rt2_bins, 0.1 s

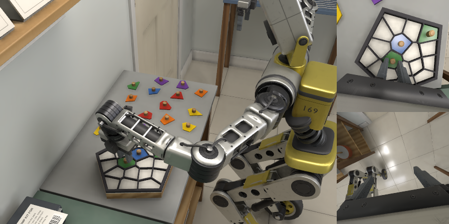R 320 -440 152, 0 0 -100, 0 -100 0, 110. L 420 458 65, -2 -19 -98, -99 14 0, 24. Base. Camera -47 1096 901, 34 -69 -64, -90 -44 0

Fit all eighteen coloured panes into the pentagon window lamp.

0 128 128 128 128 128 128 0 130 123 133 129 126 135 176 128 128 128
